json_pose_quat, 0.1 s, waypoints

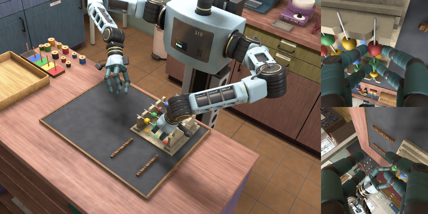R 482 -75 170, 55 62 -56, -71 0 -70, 33, tips 19 -25 131, 19 24 131, -19 24 131, -19 -24 131. L 466 133 89, -24 -39 -89, 97 0 -26, 19, tips 19 18 131, 19 -18 131, -19 -11 129, -19 11 129. Base. Camera 1174 576 949, -62 -41 -67, -61 79 8
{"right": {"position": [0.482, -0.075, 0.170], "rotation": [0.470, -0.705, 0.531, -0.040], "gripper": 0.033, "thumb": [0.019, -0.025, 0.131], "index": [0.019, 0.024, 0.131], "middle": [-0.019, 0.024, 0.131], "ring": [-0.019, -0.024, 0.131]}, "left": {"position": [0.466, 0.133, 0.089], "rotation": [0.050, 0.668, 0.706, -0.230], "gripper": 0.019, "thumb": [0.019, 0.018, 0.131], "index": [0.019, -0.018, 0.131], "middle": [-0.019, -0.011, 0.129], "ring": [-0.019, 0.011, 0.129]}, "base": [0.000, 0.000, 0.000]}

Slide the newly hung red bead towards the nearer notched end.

{"right": {"position": [0.483, -0.075, 0.170], "rotation": [0.468, -0.706, 0.529, -0.044]}, "left": {"rotation": [0.045, 0.670, 0.706, -0.227], "gripper": 0.005, "thumb": [0.019, 0.016, 0.130], "index": [0.019, -0.014, 0.130], "middle": [-0.019, -0.013, 0.129], "ring": [-0.019, 0.014, 0.130]}, "base": [0.001, 0.000, -0.001]}
